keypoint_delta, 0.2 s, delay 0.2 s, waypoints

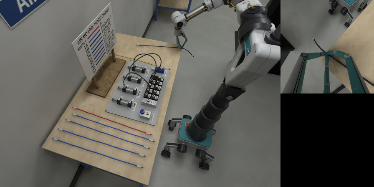R 371 977 1173, 31 95 -4, -94 31 13, 0, tips 0 -6 199, 7 2 200, -6 2 200. Base. Camera 1841, 0 83 56, 100 1 0

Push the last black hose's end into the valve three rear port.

R501500500514496499487505502t500494501i506506499m494506499 B500500500
